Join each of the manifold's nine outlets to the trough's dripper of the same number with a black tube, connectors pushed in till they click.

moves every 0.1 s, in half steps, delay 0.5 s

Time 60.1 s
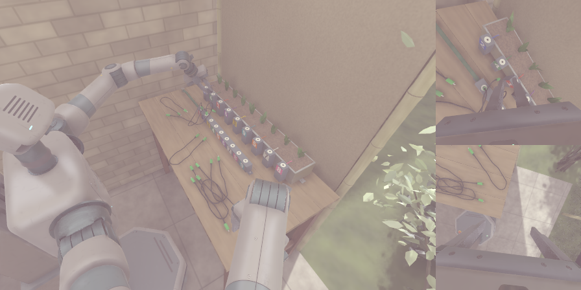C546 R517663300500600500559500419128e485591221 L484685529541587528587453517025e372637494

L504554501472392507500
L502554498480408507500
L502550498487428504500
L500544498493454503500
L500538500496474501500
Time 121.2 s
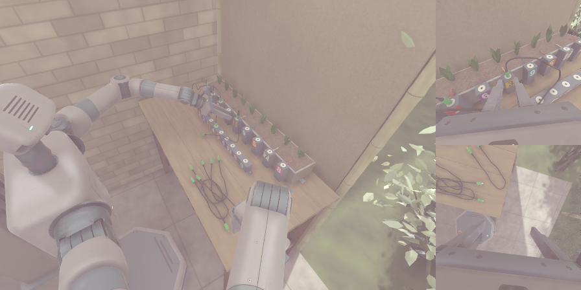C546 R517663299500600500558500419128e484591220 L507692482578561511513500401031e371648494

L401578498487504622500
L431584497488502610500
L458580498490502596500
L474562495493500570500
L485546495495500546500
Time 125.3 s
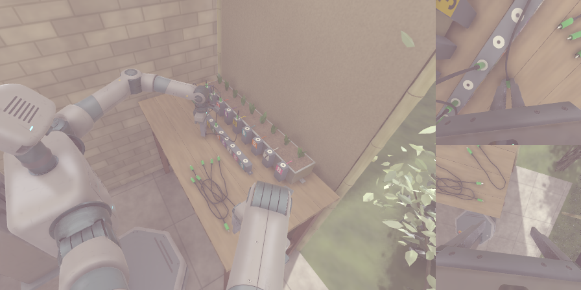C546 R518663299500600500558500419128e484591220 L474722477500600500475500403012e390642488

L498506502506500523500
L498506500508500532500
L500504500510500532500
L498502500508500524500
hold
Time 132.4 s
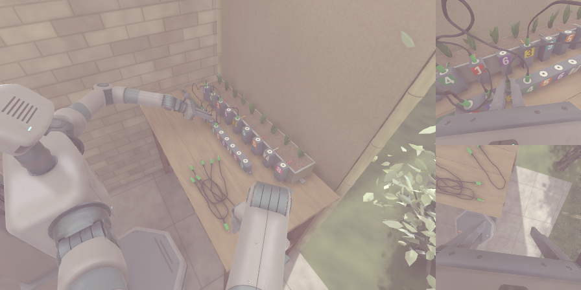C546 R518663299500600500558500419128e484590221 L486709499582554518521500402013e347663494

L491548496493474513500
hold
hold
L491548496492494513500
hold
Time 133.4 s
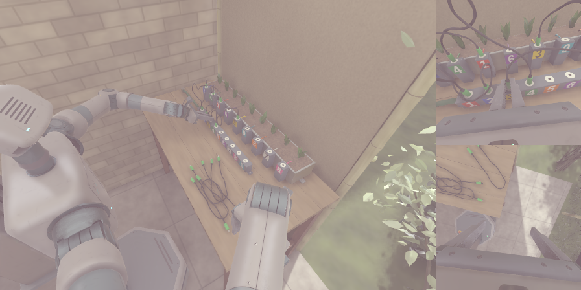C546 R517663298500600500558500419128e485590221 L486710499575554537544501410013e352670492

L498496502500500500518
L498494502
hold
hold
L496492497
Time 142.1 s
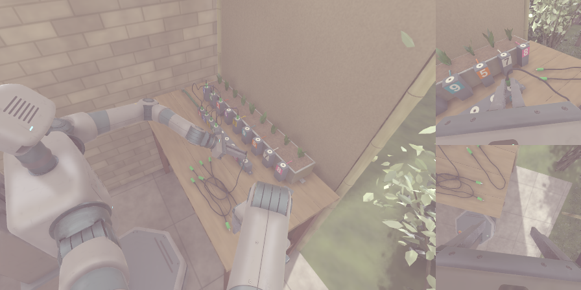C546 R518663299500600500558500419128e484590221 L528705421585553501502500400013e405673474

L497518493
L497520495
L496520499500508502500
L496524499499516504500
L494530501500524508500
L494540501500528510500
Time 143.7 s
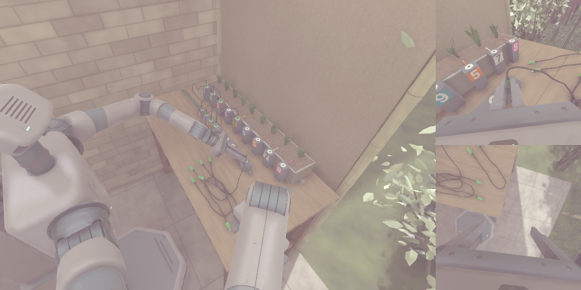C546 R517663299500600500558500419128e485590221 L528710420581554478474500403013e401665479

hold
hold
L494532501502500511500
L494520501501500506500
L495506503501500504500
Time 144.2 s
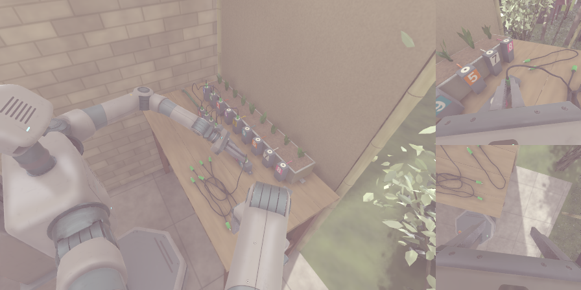C546 R517663299500600500558500419128e485590221 L528711420579554470465500406012e402661480

L495496503500500500519
L495494503
L496492499
hold
L494492499
L482490501
L461486501e477490516
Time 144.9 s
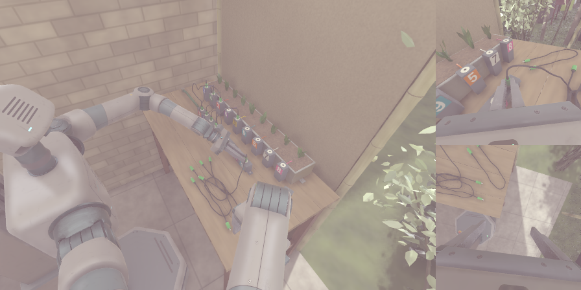C546 R518663299500600500558500419128e484590221 L528711420579554471465500406024e401661481

L425472500501500504500
L391458494506500511500
L367448483518502532500
L351446470531506555500e512354510
Re504494503 L343452457542508579500e565310480
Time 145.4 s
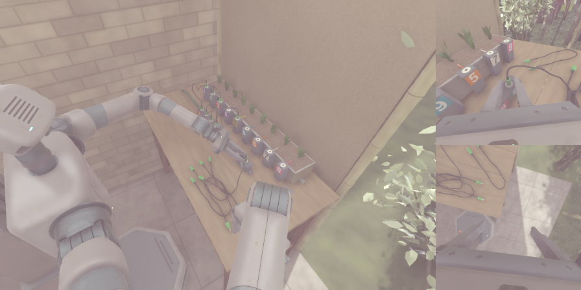C546 R518663299500600500558500419128e484591221 L527710420578554470465500406031e399661482

L340464444551510597500e607300441
L340488431553512608500e643328399
L347512425555512610500e663374366
L376544434549514607500e669434346
L410566451545512598500
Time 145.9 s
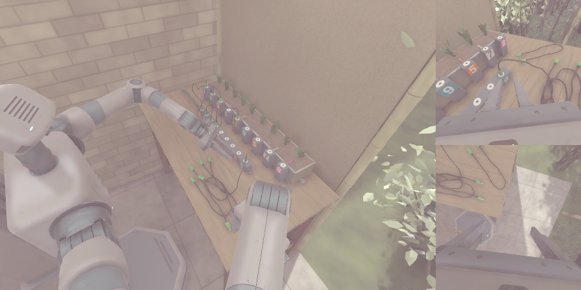C546 R517663299500600500558500419128e484590221 L506702417568569475464502407031e395643486

L445570469531510575500
L471556482519506548500
L485534493510504524500
hold
hold
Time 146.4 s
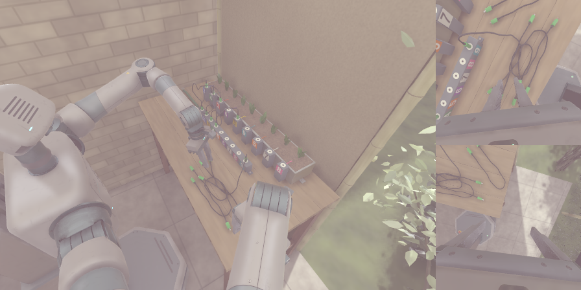C546 R518663299500600500558500419128e484590221 L479703404507600501455504411031e424621465

hold
hold
hold
hold
hold
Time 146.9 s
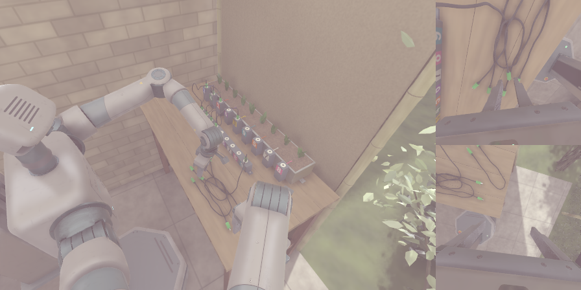C546 R518663299500600500558500419128e484590221 L474712401479597512451500413031e434625455

L498514500499500496497
L500530498497500493500
L498546498495500493500
L498552500
L498546500
L498532500
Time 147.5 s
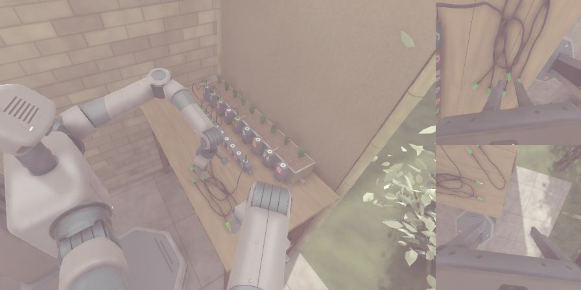C546 R518663299500600500558500419128e484590221 L475712401479597512451500413031e434625454

L498518500
hold
hold
L498500500500500500491
hold
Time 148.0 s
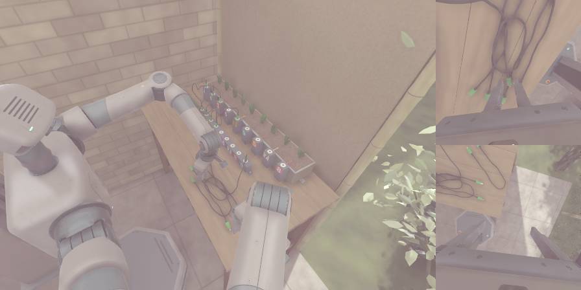C546 R518663299500600500558500419128e484590221 L475721401482598510451500413028e434631456

hold
hold
L496498501500500500481
hold
hold
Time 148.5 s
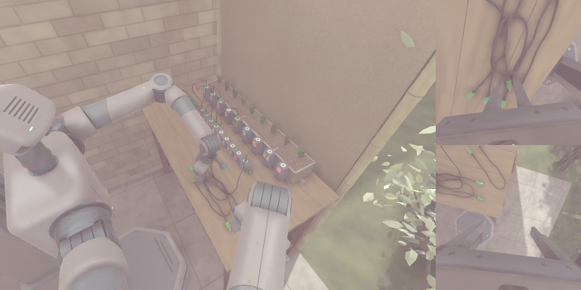C546 R518663299500600500558500419128e484590221 L475723401482598510451500413019e434631456

hold
hold
L498490500
L500482500
L505478493
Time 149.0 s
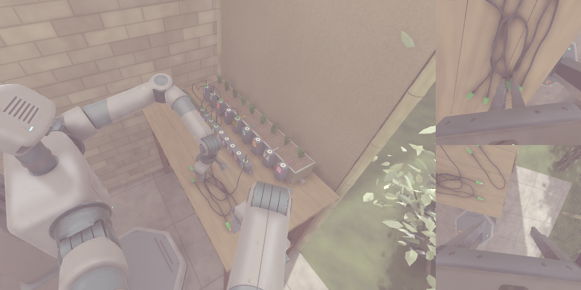C546 R518663299500600500558500419128e484590221 L475723401482598510451500413013e434631456

L515478485500502500500
L527484473500506500500
L541490463500512500500
L547498456500514498500
L549506454500516498500
L540514463500514498500
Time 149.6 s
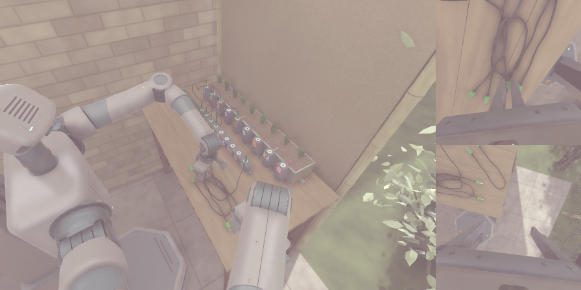C546 R518663299500600500558500419128e484590221 L475720400482598510451499413013e434630455

L527518473
L513514486500506498500
hold
hold
hold
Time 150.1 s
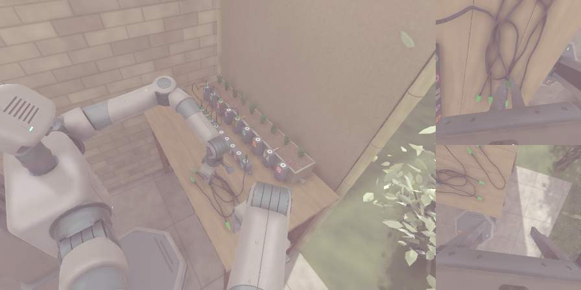C546 R518663299500600500558500419128e484590221 L484720393482598512444500417013e441631445

hold
L498490500
L500482500
L504478501500502500500
L510482502500506500500
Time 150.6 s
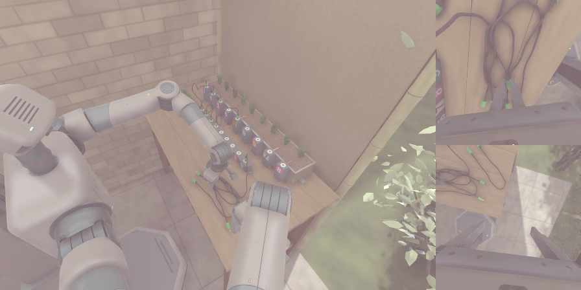C546 R518663299500600500558500419128e484590221 L486722391483598512441500419013e442633443

L521490506500512500500
L529496507500520500500
L533504508500526500500
L531512506500528500500
L524516504500524498500
L514516503500518498500
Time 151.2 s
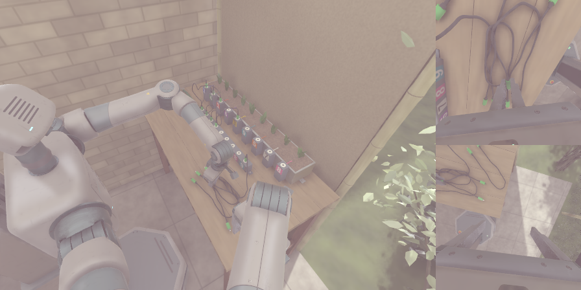C546 R518663299500600500558500419128e484590221 L487720391483598512440500420013e442631443

L508510501500512498500
hold
hold
hold
hold
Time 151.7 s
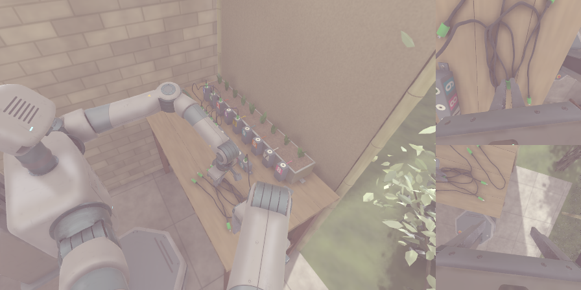C546 R518663299500600500558500419128e484590221 L494721392485598515428500430013e444633439

L503500496498504500500
L507500493498508500500
L512502490500512500500
L514502488500512500512
hold
hold
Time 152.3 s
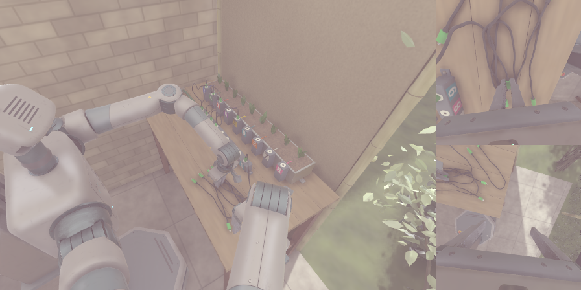C546 R518663299500600500558500419128e484590221 L494722392486598516425500433013e445634439

L500498498
hold
L498496500
L498494500
hold
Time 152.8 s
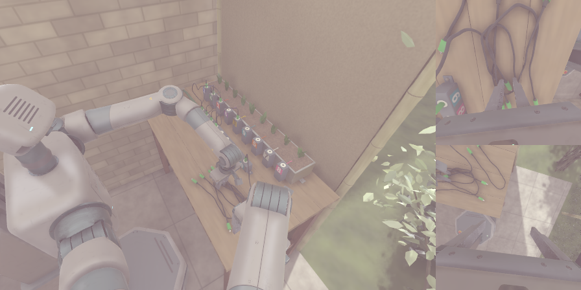C546 R518663299500600500558500419128e484590221 L497723390487598516421500438025e446635436

hold
hold
hold
L498494502
L498492502
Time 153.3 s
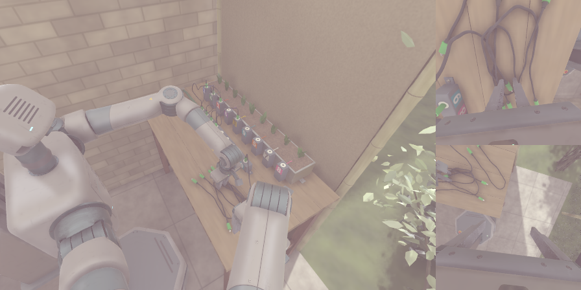C546 R518663299500600500558500419128e484590221 L497723390487598516421500439025e446634436

L498484500
L496476499500500500506
L496466497500498500500
L497458495500494498500
L498448489503480496500
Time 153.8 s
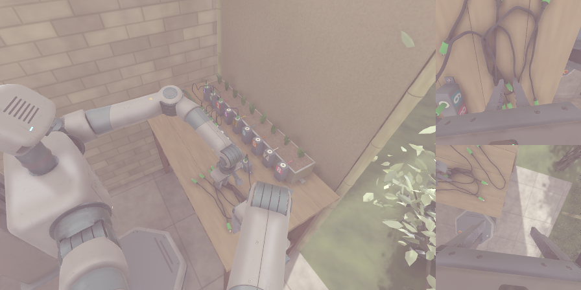C546 R518663299500600500558500419128e484590221 L497722390487598516421500439025e446634436

L501440486505464493500
L500436478508442489500e504452478
L501436472510422488500
L501436464511406484500
L502440458512398482500
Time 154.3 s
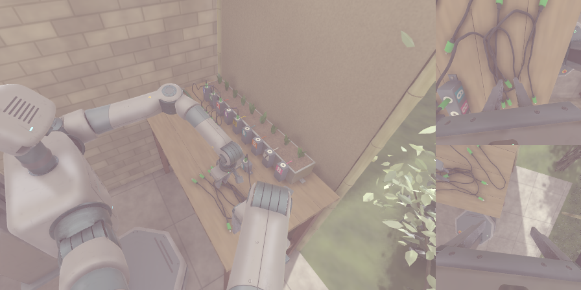C546 R518663299500600500558500419128e484590221 L497717390487598516422500437031e446630436

L501446449514392480500
L502452443514390480500
L503460440513388482500
L504466436512388482500
L505476432508388481500
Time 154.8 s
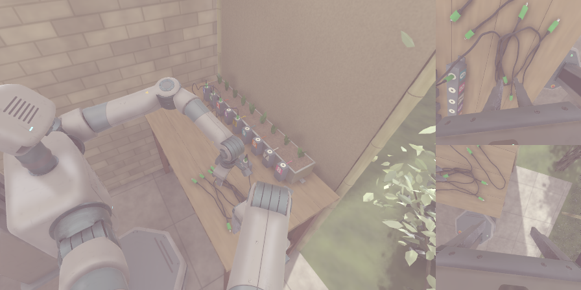C546 R518663299500600500558500419128e484590221 L498705385487598516457510410031e447621432

L505482430504388478500
L505490428494388477500
L505496430484386477500
L505504428473386479500
L505510430465384481500
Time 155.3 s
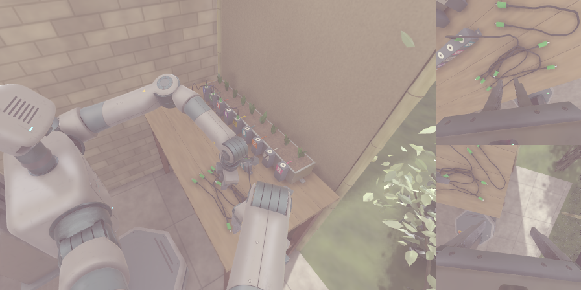C546 R518663299500600500558500419128e484590221 L499697374487598516530519406031e449614422

L505518430458384486500
L504524434455386492500e487514550
L503532440452396497500
L502536447449408501500
L502540458447428500500
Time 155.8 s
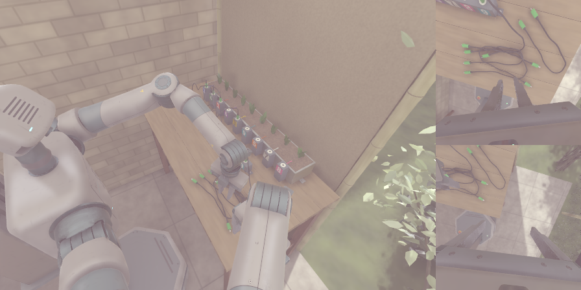C546 R518663299500600500558500419128e484590221 L501696360494600502588506452031e448611422

L500540467448448496500
L500538478454470494500
L499536486461484489500
L498530489470494488500
L497524493479498490500
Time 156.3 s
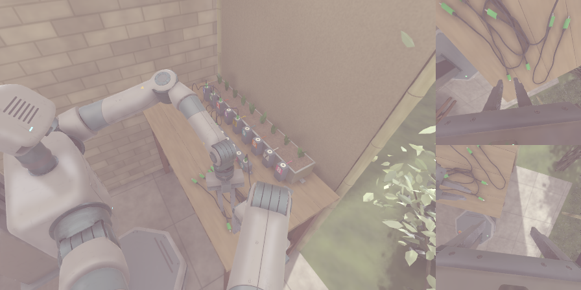C546 R518663299500600500558500419128e484590221 L503702348509596473598497521031e445616432

L496516497
L496512499
L498506500498500500500
hold
hold
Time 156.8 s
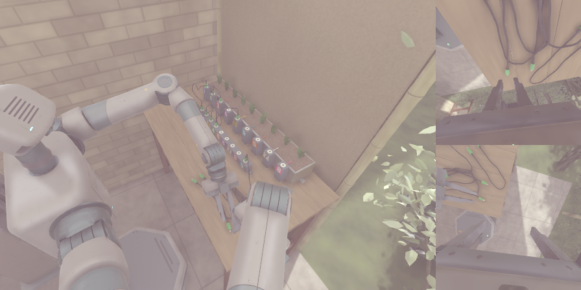C546 R518663299500600500558500419128e484590221 L504710344521584450592500539031e442627444

hold
L498518498500520500500
L499536494500536500500
L501552492500536500500
L501554492
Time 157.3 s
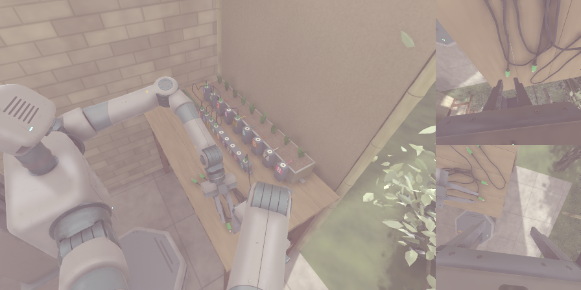C546 R518663299500600500558500419128e484590221 L504712343522582447592500539031e441629445

L501546496
L498532498498504498470
hold
L498506500500500500500
hold
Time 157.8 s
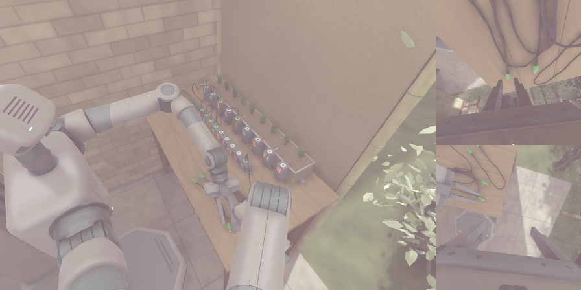C546 R518663299500600500558500419128e484590221 L504717343514582445597500525031e442640443

hold
hold
hold
hold
L493498503
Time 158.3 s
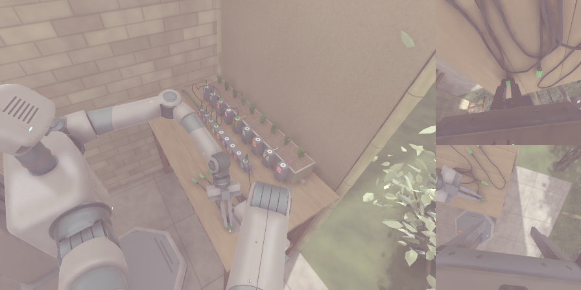C546 R517663299500600500558500419128e484590221 L504722342513582444598500522012e443643442

L491488504
L482468511500502498500
L474444518501506496500
L464418532502516488500
L457398545504530480500
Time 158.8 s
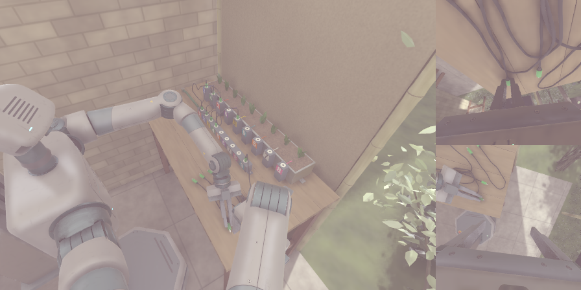C546 R518663299500600500558500419128e484590221 L504722342513582444597500522012e443643442

L451386564506546469500
L448380582507560461500
L449382600509568453500
L452388615509574451500
L459402631510576449500
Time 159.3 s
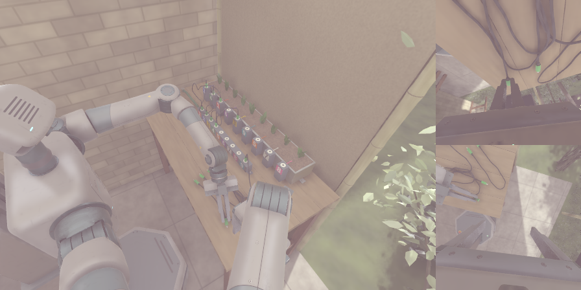C546 R518663299500600500558500419128e484590221 L500712346513582444599495516012e439636448

L469416643512576447500
L480436653517572444500
L490452661524568437500
L504470665538558430500
L518488666550550420500
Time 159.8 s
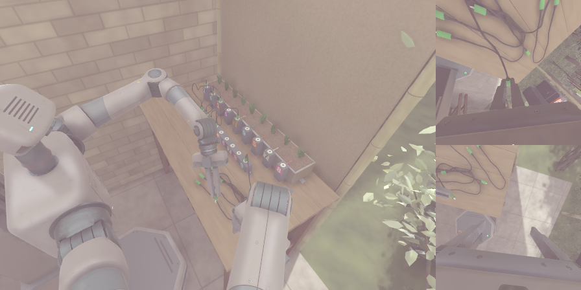C546 R518663299500600500558500419128e484590221 L491690365513582444590467473012e424628466

L533506663563544414500
L548522657571538414500
L564540646578532419500
L579554633581524426500e468530518
L586564608575510435500e500548502
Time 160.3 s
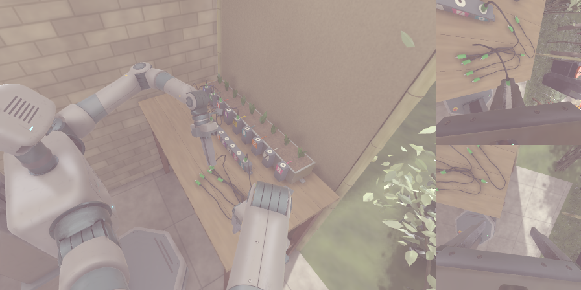C546 R518663299500600500558500419128e484590221 L489681395526584452550446432012e405629481

L588566584568496443500
L585564559552484451500
L582560540541478457500
L571552525527478466500
L558546515517484477500
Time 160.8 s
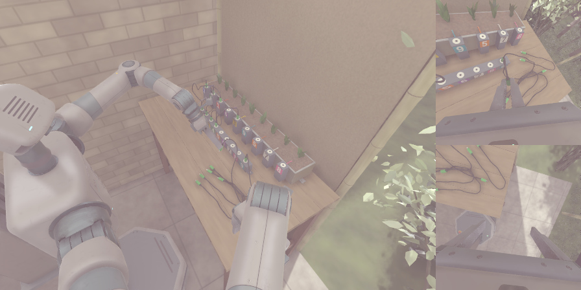C546 R518663299500600500558500419128e484590221 L501689424561578486510475404012e394632487

L544534506
L529524506503496493500
L516514501
hold
hold
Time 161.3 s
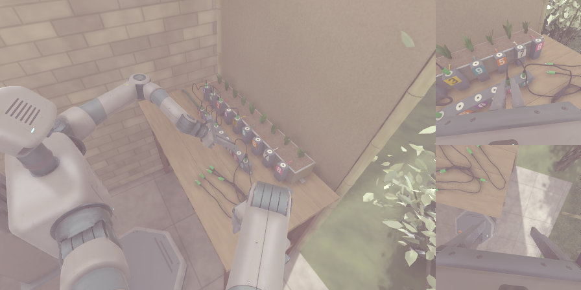C546 R518663299500600500558500419128e484591221 L516701433579560513517499401012e402649482

hold
hold
L498504498
L499510494
L499516494
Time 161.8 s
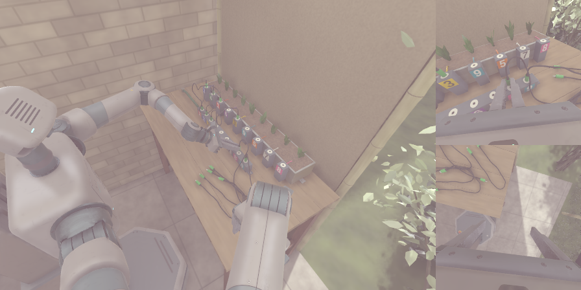C546 R518663299500600500558500419128e484591221 L520704433581557516519500402012e404653481

L499518496
L496522499500508502500
L496524501499516504500e484494509
L493530503499524508500
L493540503498528510500
L493544503498528510500
L493548503498528512500
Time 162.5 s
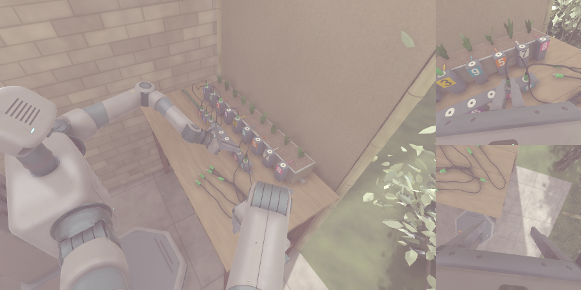C546 R518663299500600500558500419128e484591221 L520707433581557516519500402012e404655480

L491550502499528514500
L493546503499528514500
L493546503501526514500e506462501
L493546503502524513500e508460500
L493544503502518513500e511466498
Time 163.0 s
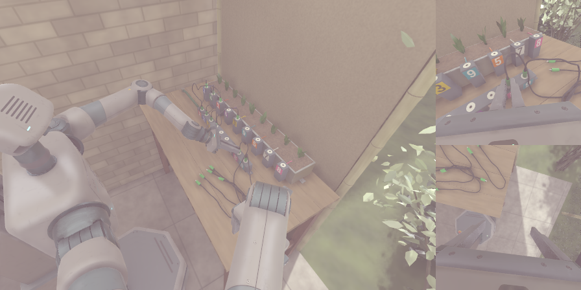C546 R517663299500600500558500419128e484590221 L520709433582557502503500400012e399652483

Le515476495
hold
hold
hold
hold
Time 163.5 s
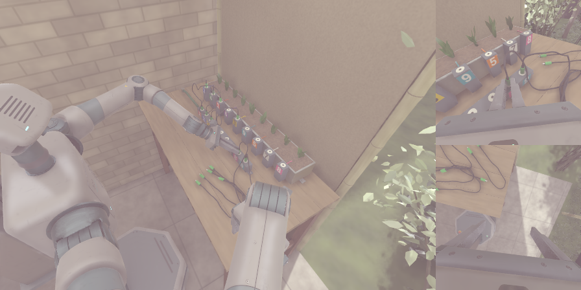C546 R517663299500600500558500419128e485590221 L520710433580558487484500401013e397647485

L494530501500500510500
L495518503501500506500
L495506503499500504500
L495496503500500500518
L495494503
hold
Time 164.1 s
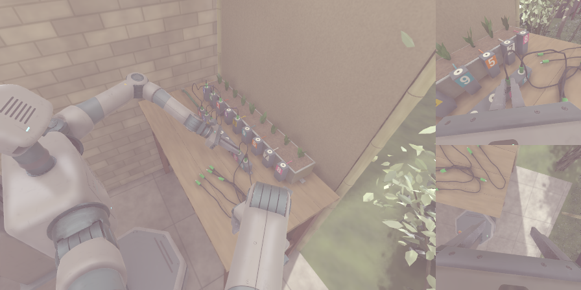C546 R517663298500600500558500419128e485590221 L520710433580558485481500402013e397646485

hold
L494492499
L488494500
L474490499
L449480492e466494516
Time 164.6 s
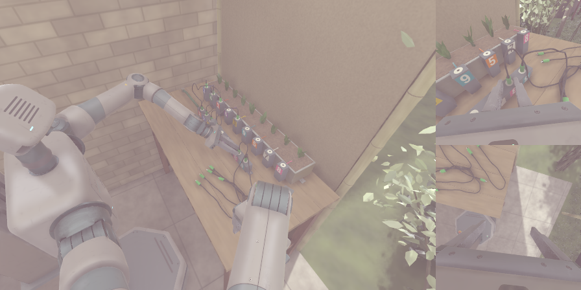C546 R518663299500600500558500419128e484590221 L520710434580558485481500402031e396646486

L423470486502500502500e455480522
L400462471512502510500e466448518
L386458458524504523500e493412503
L383456441543508545500e541374479
L381458429559512566500e597334437
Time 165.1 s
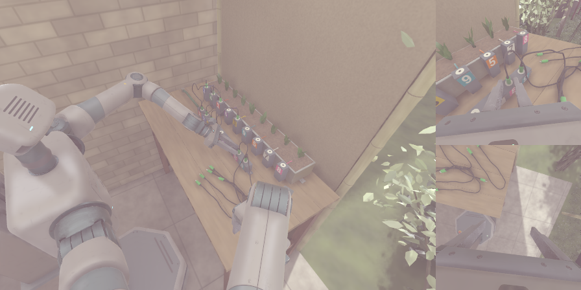C546 R518663299500600500558500419128e484590221 L517708433580558485481500402031e393645487

L383466417567518586500e643310390
L383474407569522598500e672312341
L387486399566524606500
L394496395561526611500
L405520397552526613500
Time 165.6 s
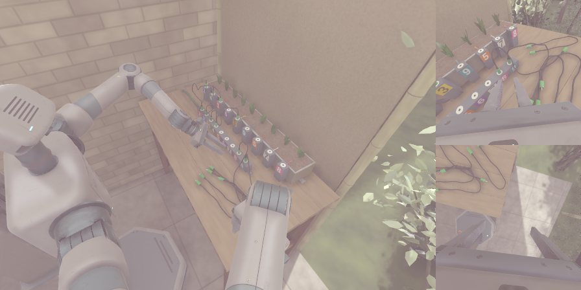C546 R517663299500600500558500419128e484590221 L497701425568573494477513403031e394629487

L420540404544526614500
L441558422533524606500e640576306
L460564444522522590500e607592339
L478554467513516561500e570578387
L487540483506510536500
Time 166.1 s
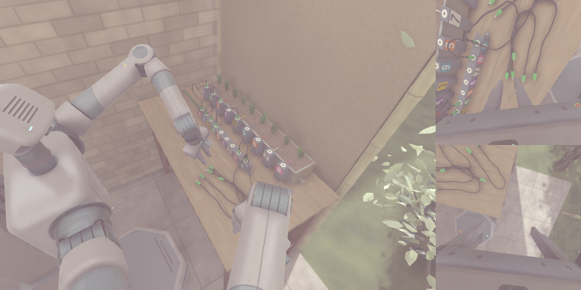C546 R518663299500600500558500419128e484590221 L478699406509597524449525418031e427603455

L493522495
hold
hold
L498502500500500500500
hold
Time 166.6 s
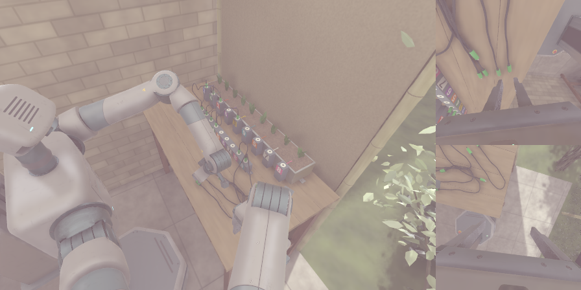C546 R518663299500600500558500419128e484590221 L471710395461583540430502428031e448616427

hold
L498518502
L498538500
L496554499
L496556497
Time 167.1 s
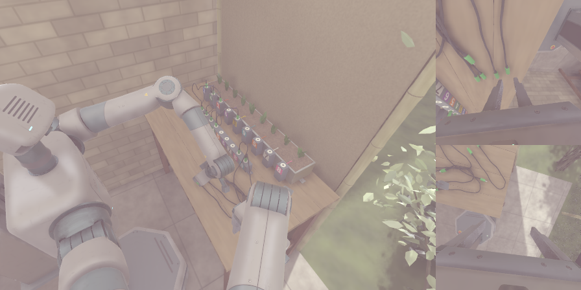C546 R518663299500600500558500419128e484590221 L471712395459582540429500429031e449618425

L498546500
L498534500
hold
hold
hold
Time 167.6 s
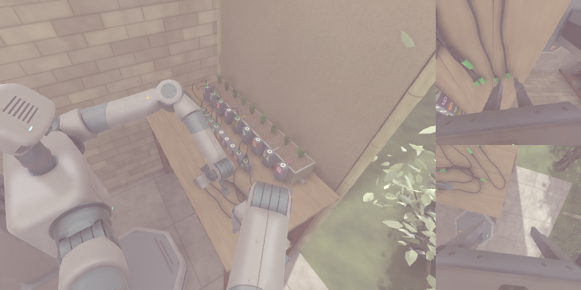C546 R518663299500600500558500419128e484590221 L471719395459582540430500429031e450623425

L498498500500500500470
hold
hold
hold
hold
